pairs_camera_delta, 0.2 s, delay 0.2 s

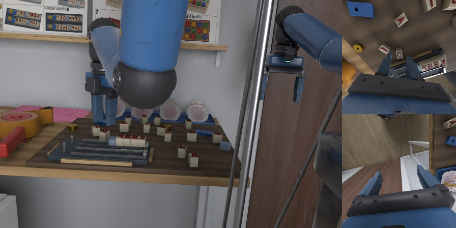R 326 -52 868, -6 97 25, -100 -7 4, 94. L -180 13 775, -6 96 26, 82 20 -54, 40. Base. Camera 288, 6 -97 -25

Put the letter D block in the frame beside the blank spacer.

R: position x=+0 y=+0 z=+0 | L: position x=-3 y=-1 z=+1 rotation rx=-2.4 ry=+39.6 rz=+10.4 | base forward=+0 left=+0 turn_left=+0.0
